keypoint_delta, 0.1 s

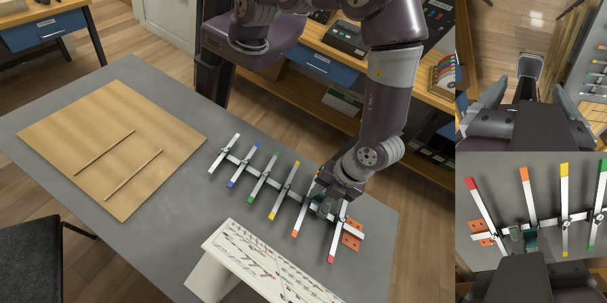R 338 511 234, 0 100 0, -84 0 54, 25. L 478 271 671, 0 100 0, -55 0 -83, 94. Base. Camera 593, 13 81 57, 99 -16 0

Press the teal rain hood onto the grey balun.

R528506484482501513524501485 L500500500 B500500500
